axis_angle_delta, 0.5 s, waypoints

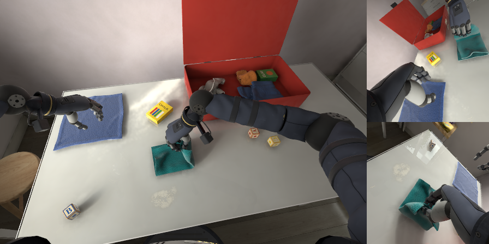R 433 5 85, 4 -20 -98, -21 96 -20, 2, tips 17 40 123, 22 58 125, 4 57 125, -12 51 122, -28 54 109. L 488 322 168, 5 -5 -100, -69 73 -7, 40, tips 15 -19 124, 21 -74 126, 4 -74 125, -13 -75 122, -28 -76 109. Base. Head 0 54. Camera 123 0 666, 59 0 -81, 0 -100 0

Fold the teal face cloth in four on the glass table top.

right position: -1.1 4.6 -0.1; rotation: -0.97 -0.22 0.04 8.3; gripper: 0.0; thumb: 0.1 1.7 -0.7; index: -0.2 -1.4 -0.5; middle: 0.0 -0.6 -0.2; ring: 0.0 0.0 0.0; little: 0.0 -0.1 0.0
left position: 0.0 0.0 0.0; gripper: 4.0; thumb: 0.0 0.0 0.0; index: 0.0 -0.1 0.0; middle: 0.0 0.0 0.0; ring: 0.0 0.0 0.0; little: 0.0 0.0 0.0
base: 0.0 0.0 0.0
head: -0.2 -0.1
